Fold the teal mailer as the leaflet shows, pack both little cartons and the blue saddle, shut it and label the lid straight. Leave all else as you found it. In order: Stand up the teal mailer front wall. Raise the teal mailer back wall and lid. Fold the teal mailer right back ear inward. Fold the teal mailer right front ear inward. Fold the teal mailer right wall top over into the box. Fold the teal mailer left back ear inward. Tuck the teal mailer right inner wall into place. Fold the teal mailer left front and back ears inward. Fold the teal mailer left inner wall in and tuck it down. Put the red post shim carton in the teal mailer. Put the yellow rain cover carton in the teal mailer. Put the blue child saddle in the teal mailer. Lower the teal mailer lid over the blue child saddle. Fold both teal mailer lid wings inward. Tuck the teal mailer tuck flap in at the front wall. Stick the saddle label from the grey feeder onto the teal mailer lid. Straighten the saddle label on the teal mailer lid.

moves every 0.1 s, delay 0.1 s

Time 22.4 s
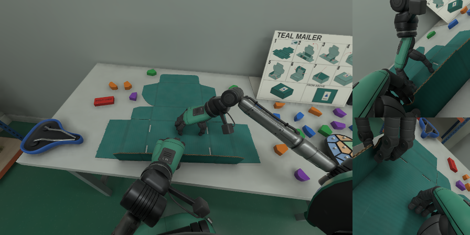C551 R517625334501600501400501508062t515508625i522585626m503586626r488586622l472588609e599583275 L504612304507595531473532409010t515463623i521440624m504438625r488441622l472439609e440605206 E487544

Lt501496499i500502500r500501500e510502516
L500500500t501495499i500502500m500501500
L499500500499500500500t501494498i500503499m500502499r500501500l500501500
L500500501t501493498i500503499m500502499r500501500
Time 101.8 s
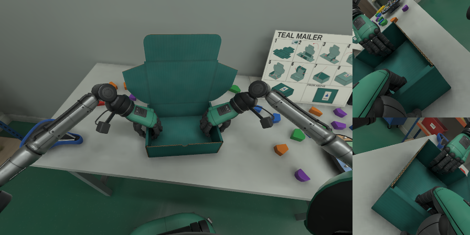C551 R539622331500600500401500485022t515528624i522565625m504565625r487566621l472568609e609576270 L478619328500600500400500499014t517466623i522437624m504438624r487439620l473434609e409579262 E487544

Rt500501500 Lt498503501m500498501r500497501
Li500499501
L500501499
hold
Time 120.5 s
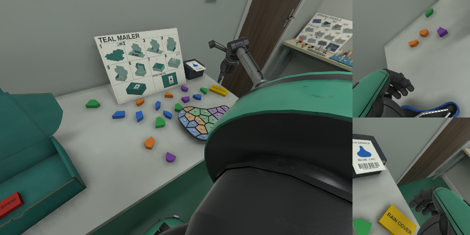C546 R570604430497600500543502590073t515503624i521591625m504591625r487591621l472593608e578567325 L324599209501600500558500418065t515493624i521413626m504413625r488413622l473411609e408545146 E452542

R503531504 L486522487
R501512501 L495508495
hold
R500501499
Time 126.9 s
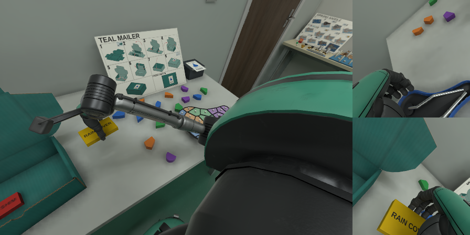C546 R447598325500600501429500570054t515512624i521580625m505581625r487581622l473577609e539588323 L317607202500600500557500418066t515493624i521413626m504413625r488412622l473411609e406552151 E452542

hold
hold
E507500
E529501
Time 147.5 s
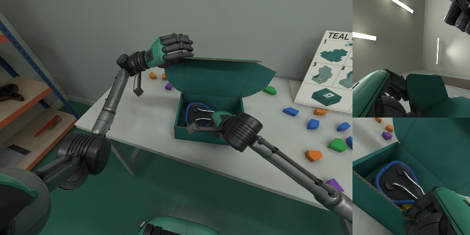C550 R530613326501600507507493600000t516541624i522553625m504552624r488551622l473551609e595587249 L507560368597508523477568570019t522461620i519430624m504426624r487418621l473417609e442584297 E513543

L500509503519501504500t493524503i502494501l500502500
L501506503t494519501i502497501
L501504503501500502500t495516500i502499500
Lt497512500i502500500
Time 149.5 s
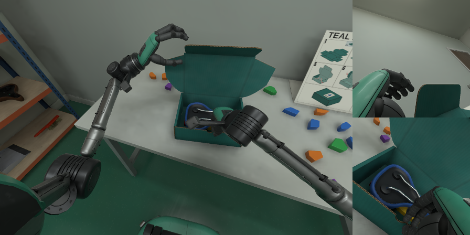C550 R530606326500600506508494600002t516538624i522556625m504555624r487553622l473553609e595586251 L500555369596520518481598494061t515491624i521415625m504415625r487415621l473413609e433593284 E513543

R553469506501501519500t499493500i499506500r500509500 L474500500484495504500t500494500i499504500m500502500r500503500l500502500
R560474507501501522500r500504500l500505500 L484504505476493506500t501485499i499509500m500505500r500504500l500504500
R563476508501501523500e533478458 L490507508471492507500t500499500i500503500
R562476509502502524500m500501500r500501500l500503500 L492508510469491507500t500493499i500505500m500503500r500504500l500504500
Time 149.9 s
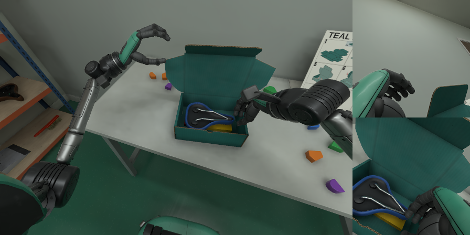C550 R549592328475597506510496599021t515529624i521565625m504564625r488565622l473565609e608580239 L488555369594529519477593472047t515482624i521421625m504418625r487419621l473417609e421592279 E513543

R560475512502502524500 L493509511469491507500t499505500i501500500m500503500e455470501
R556474517502502523500t500498500i500502500m500503500r500502500l500502500 L495509511468491508500t500501500i500502500r500503500l500503500
R548472527502503521500r500502500l500502500 L496509512468491508500t500500501m500500501r500502500
R538472537502504519500t500497500i500504500m500503500r500503500l500503500 L495509512468491507500t501491499i500505499m500501500r500504500l500504500
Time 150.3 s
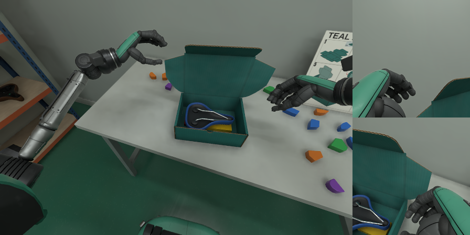C550 R573581334444582509514498599022t515528624i521565625m504566625r488566622l473568609e615573229 L485559373588546513474568432043t515481624i521424625m504423625r487423621l473421609e403580279 E513543

R525472546502504516500t500497500m500503500r500503500l500503500 L495509512468491507500t500499500i500502500m500504500r500503500
R513475549501504512500t500497500i500503500m500503500r500503500l500503500 L494509513468490508500t500492498i500505499m500504499r500504500l500504500
R498486545501504509500t500497500i500503500m500503500r500503500l500503500 L494509513468490508500t499502501i500501501m500502500
R489497536501504506500 L495509512471491507500t500498500i500501500m500501500
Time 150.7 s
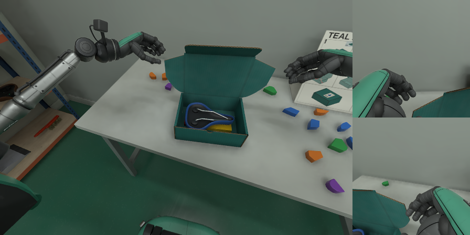C550 R585569352427567515520500598030t515525624i521569625m504570625r488570622l473572609e611572244 L483564377581558499479528406034t515476623i521428625m504425625r487427622l473425609e395564286 E513543

R489503520501502503500 L498505506482494504500t501487497i500507499m500505499
R495501507 Lt500502500i500501500m500502500
L500499499i500498500m500501500
R499500499500501500500 L500499499500500500500i500496501m500500501
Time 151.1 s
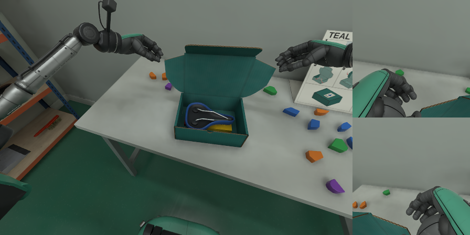C550 R582568362424562517522501597034t515523624i521571625m504571625r488572622l473574609e607572252 L482566380578561489487500401023t516468622i521433625m504429624r487428621l473426609e397560291 E513543

hold
hold
hold
hold
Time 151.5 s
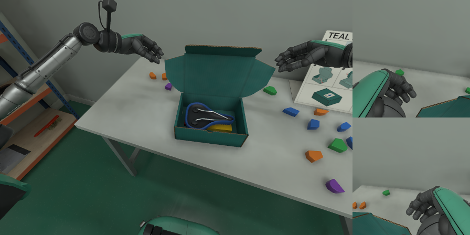C550 R581568362424562518523501597034t515523624i521571625m504571625r488572622l473574609e607572252 L482566380578561489487499401034t515477624i521429626m504429625r487428621l473426609e397560291 E513543

L501499499
R500500499
hold
hold
R499500500t500501500r500499500 L502501500500501500500i500501500m500501500
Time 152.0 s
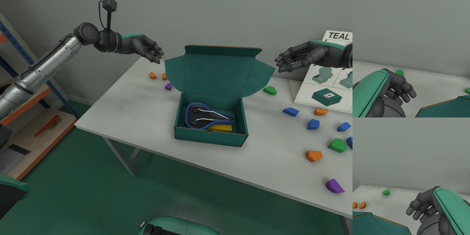C550 R581568362424562518523501597034t515523624i521571625m504571625r488572622l473574609e607572252 L482566380578561489487499401034t515477624i521429626m504429625r487428621l473426609e397560291 E513543

R495504499501500500500t501502500r500497500l500497500 L507504499501503500500t500499501i500502500r500503500l499502500
R491509498503500500500t501506499i499498500m500499500r500495500l500495500 L512508499502504500500t501495499i500504499m500502499r500505500l499505500
R489510499t500502500r500498500l500498500 L514510499502503500500t500496500i500504500m500504500
R488509501t500504500i500496500m500496500r500495500l500495500 L513510498t500498500i500502500m500501500r500505500l500505500
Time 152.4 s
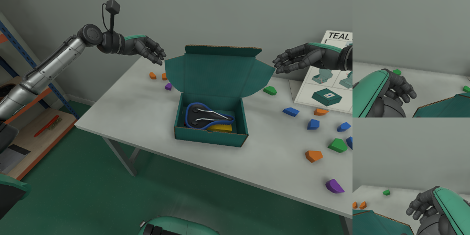C550 R579570362424562519523499597031t515525624i521571625m504571625r488569622l473571609e607574251 L485568380578562488484501401031t515476624i521431625m504430625r487431621l472429609e399561292 E513543

R488509503i500496500m500496500 L512509497t500495500i500503500m500501500
R489509503t500503500i500496500m500496500 L511508498t500498500i500504500m500504500
R493505502t500502500i500496500m500496500 L507505499t500501500i500501500m500501500l500501500
Rt500502500i500499500m501500500 Lt500496499i500503499m500502499
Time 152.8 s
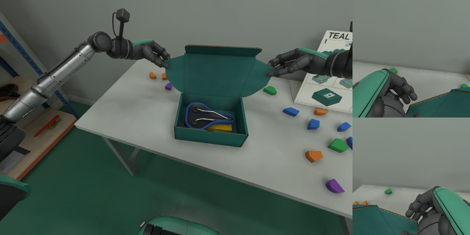C550 R575574363424562520523498597023t515529624i521566625m504567625r488564622l473566609e605576250 L490572379578562487483502402022t515471624i521435625m504433625r487436621l472433609e401563293 E513543

Rt500507498i500497499m500499499 Lt500499500i500501500m500502500
Rt500503500i500496500m500496500r500497500l500497500 Lm500501500r500504500l500504500
R500500499t500502501m500496501r500495500l500495500 Lt500496499i500503499m500501500l500505500
Ri500497501m500497501r500495500l500495500 Lt500497500i500504500m500504500r500504500
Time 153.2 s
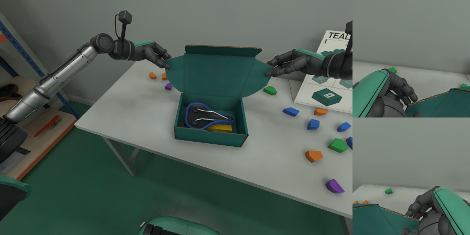C550 R574575363424562520523498597014t515534623i521562625m504564625r488563622l473565609e605577251 L490572379578562487483502402020t515470624i521437625m504436625r487437622l472435609e401564293 E513543

Rt500503500i500496500m500495500r500495500l500495500 Lr500505500l500505500
Rt500505500i500495500m500495500r500495500l500495500 Lt500499501i500503501m500504500r500505500l500505500
Rt500505500i500494500m500495500r500495500l500495500 Lt500498501i500504500m500504500r500505500l500505500
Rt500504500i500495500m500495500r500494500l500495500 Lt500497500i500505500m500504500r500505500l500505500
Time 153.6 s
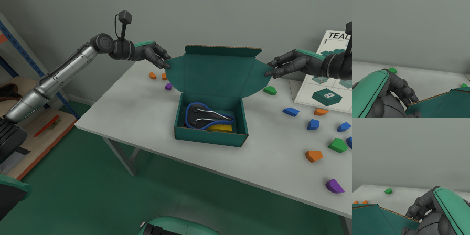C550 R574575363424562520523498597007t515536624i521558626m504558625r488557622l473559609e605577250 L490572379578562487483502402013t515467624i521441625m504440625r487443622l472442609e401563293 E513543

Rt500505500i500494500m500495500l500496500 L500500499t500495500i500506500m500504500r500504500l500504500
Rt500501499i500498499m500499499r500499499l500496500 Lt500495500i500505500m500505500r500503500
Rt500506498i500496498m500500499r500498499l500497500 Lt500501500i500504500m500505500
Rt501511496i499494497m500499499 Lm500505500
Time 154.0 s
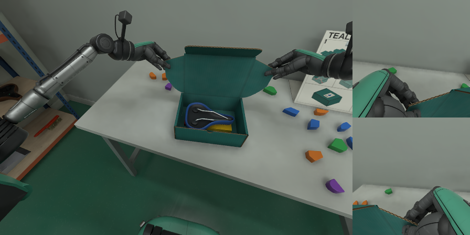C550 R574575363424562520523498597001t515538625i521554627m504554626r487552622l473553609e605577250 L490572379578562487483502402003t515464625i521447626m504445625r487448622l472447609e401564293 E513543

Rt501515495i500495497m500498499 Lt500494499i500503499m500499500l500503500
Ri500496497 Lt500488497i499505498m500499499r500502499
Rt501516494i500494497m500497499r500498499l500498500 Lt501484495i499506497m500500498
Rt501515495i499492496 Lt501487496i499507497r501503499
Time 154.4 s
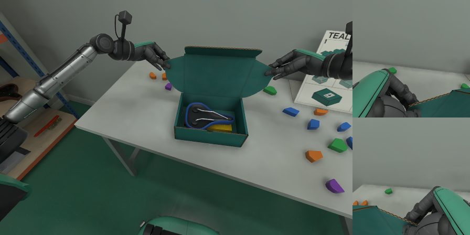C550 R574575363424562520523498597000t515539624i521553626m504553624r487552622l473551609e605577250 L490572379578562487483502402000t515463625i521449626m504447625r487449622l472449609e401564293 E513543

Rt501514495 Lt501487496i500509497m500502500l500501500
Lm500502500
hold
hold
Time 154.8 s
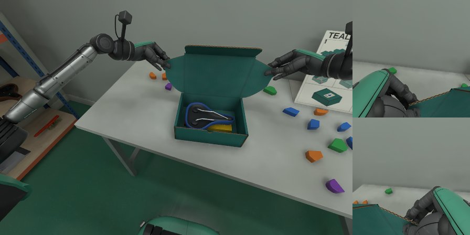C550 R574575363424562520523498597000t515540624i521554626m504553625r487551622l473549609e605577250 L490572379578562487483502402000t516462624i522449626m504448625r488449622l472450609e401564293 E513543

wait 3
R498500494499510499500 L500500494500489501500
R495500489499519498500 L500500487500479502500
R492500484499523499500 L501500481500476502500
R491500485499524500500 L504500481500475501500
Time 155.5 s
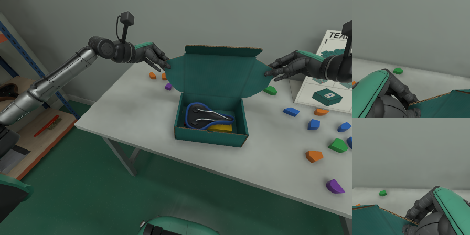C550 R573575361428563529536498593000t515540624i521554626m504553625r487552622l473549609e606578245 L490573377578563499497501400000t516462625i522450626m504448625r488449622l472451609e397562290 E513543

R490501488500524500500 L506500483500475501500
R487501489500524500500 L508500483500475500500
R485501489500524501500t502513495m500496498r501495498 L511499483500474499500r500505498
R484501490500524502500 L513499483500474499500
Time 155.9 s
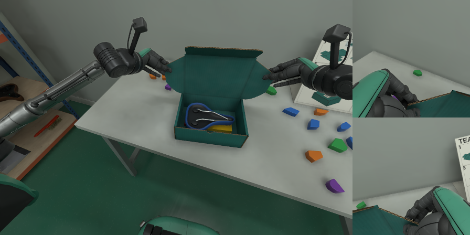C550 R571575356443564551565498576000t515540624i521554626m504554625r487553622l473549609e604583239 L491573371572564526532502405000t515462624i522449626m504447625r488448622l472451609e397565287 E513543

R483502492502523503500 L515500485501475498500
R482502493503523504500 L517500486502475497500e538522514
R480503494505523504500 L519500486503475495500e542520514
R478503496506522504500t500512496i499489496r501499500 L521501487505476494500
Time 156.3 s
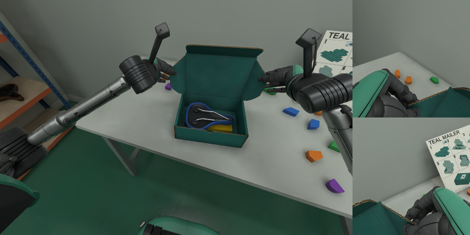C550 R565575353461561569587498550000t516541624i521555626m503553624r487550621l473549609e594591241 L495573366560562551564501423000t516462624i522448626m504448625r487450622l472451609e409575291 E513543

R476504498508520505500 L523501489507478493500
R474506498510518506500 L524503488508480491500
R477510492509511508500 L519507484507487490500
R483515485507504509500 L512511479505494489500e512518485
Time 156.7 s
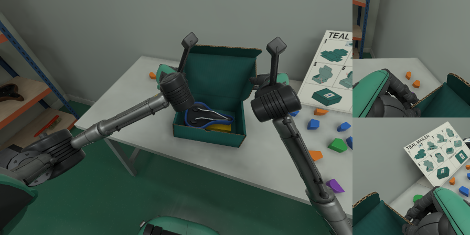C550 R557575352481550585598500522000t517540624i521556626m503553624r488549621l473549609e580597245 L502573363545551573585499448000t517462625i522446627m504448624r488452621l472451609e427583294 E513543

R488518480505499509500 L505515475503500489500e499522475
R491520479504497509500t498512496m501494498 L501518475502502489500e493524468
R493523480504496509500 L498521477502503490500e488522465
R495525483504496507500 L498523479502503492500e488519464
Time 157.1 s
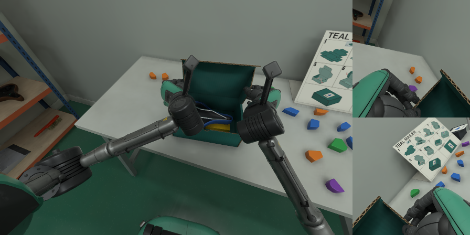C550 R554580344480539590598510517002t515540624i521557627m503556626r488552622l473549609e577601235 L504579354548539579587489453003t516462625i523443628m504446625r488453621l472451609e429591285 E513543

R498526484504495503500e515498464 L497524481504498497500e496517466
R501526485505493499500e521493465 L496524483505492502500t503488496i497515494e508517469
R505526487504490494500 L495522486505486507500e521518471
R507524488504489490500t503514496r500496498 L495520488505483510500e529517473
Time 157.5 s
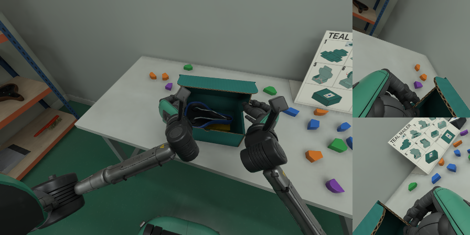C550 R554588337474531591596512523002t513539625i521556626m504556626r488552622l473549609e583601220 L502587347545531583589487456001t514461624i523444627m504446625r488453621l472451609e428599272 E513543

R505516493502492492500 L497512493503488507500t503490497i498515494m501503498e522510482
L500505497501495503500
R500504500
hold
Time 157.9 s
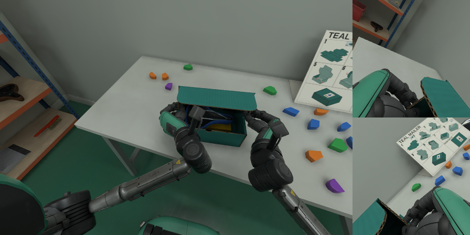C550 R555594333468530590595502533002t515538625i521555626m504554626r488549620l473549609e590597212 L499592344528530591596497472000t515461624i522447626m505447624r488453621l472451609e436603264 E513543

R500500500500500500500
hold
hold
hold
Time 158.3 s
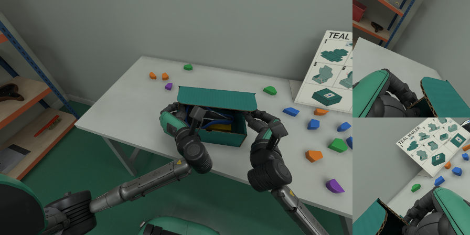C550 R555594333469530590595501532002t515538625i521555626m504554626r488549620l473549609e590597212 L499593343528530591596497472000t515461624i522448626m505447624r488453621l472451609e436603264 E513543

Rt501513496i500490497m500495498
Rt500505499i500496499m500498499
Rt500499500i499500500m500501500
Rt500499500i499501500r500501500l500501500
Rt500499500i500502500m500502500r500503500l500503500
Rt500499500m500503500r500504500l500504500 Lt504489496
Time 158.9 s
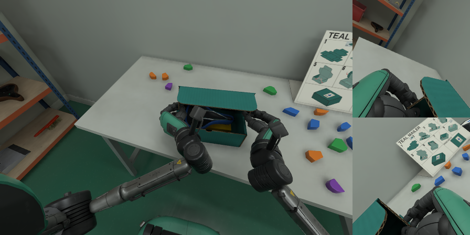C550 R555594333469530590595501532006t515536625i521557627m504556626r488549620l473550609e590597212 L499593344528531591596497472000t515461624i522448626m505447624r488453621l472451609e436603264 E513543

Rt500496499i500505499m500505500r500506500l500505500
Rt500494499i500506499m500505500r500509501l499511500
Rt500496499i500504499r500509501l500511500
Rt500499500i500501500l500508500
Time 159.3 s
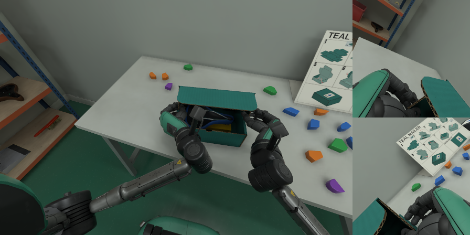C550 R555594333469530590595502533015t515531625i521563626m504561626r488558621l473559609e590597212 L499593344528531591596497472000t516461624i522448626m505448624r488453621l472451609e436603264 E513543

Ri500499500
Rt500501500
R500499499t500500499m500501500r500501500l500501500
R496499485499505500500t500498500i500502500m500502500r500503500l500502500
R491499468499512499500t500499500i500501500m500501500r500502500l500501500e481507483
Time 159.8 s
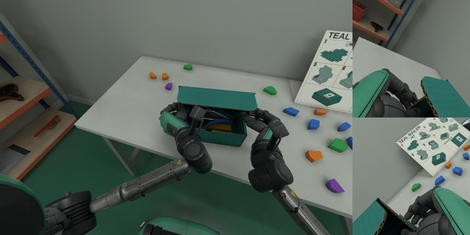C550 R555594333469530590595501532016t515532624i521562626m504562626r488562621l473565609e590597212 L499593344528531591596497472000t516461624i522448626m505448624r488453621l472451609e436603264 E513543

R502493467501516499500t500496501i500504500m500504500r500504500l500504500
R520487479502517499500t500499500i500501500m500501500r500501500l500501500
R532482497499512499500t500494500i500506500m500506500r500506500l500506500
R535478512494505498500t500499500i500500499m501500500r500500501l499500500
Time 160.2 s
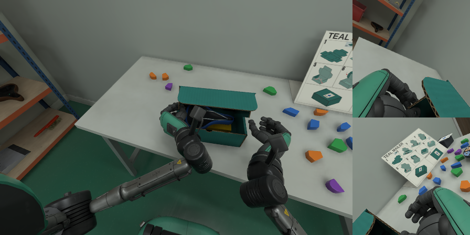C550 R560591322489530595599500511022t515529625i521565626m504565626r488566621l473568609e584599206 L499593344528531591596497472000t516461624i522448626m505448624r488453621l472451609e436603264 E513543

R531471525488496497500t500495500i500505500m500505500r500505500l500505500e518496533
R525467532482490497500t500499500i500501500m500501500r500501500l500501500e524492548
R516465533479484496500t500494500i500506500m500506500r500506500l500506500e525487555
R508465529478481494500t500499500i500501500m500501500r500501500l500500499e523481557
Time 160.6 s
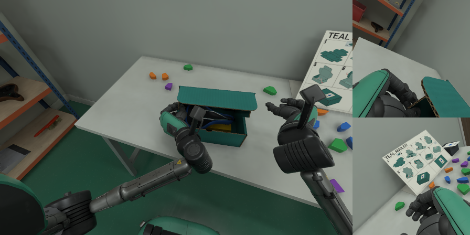C550 R571581331487545588599498516029t515525625i521569626m504569626r488570622l473572610e590598218 L499593344528531591596497472000t516461624i522448626m505448624r488453621l472451609e436603264 E513543

R497466521478477491500t500495500i500505500m500505500r500505500l500505500
R485467513478473489500t500499500i500501500m500501500r500501500l500501500
R475470507479470488500t500494500i500506500m500506500r500505500l500506500
R468473503480469487500t500499500i500501500m500500499r500500499l500501500
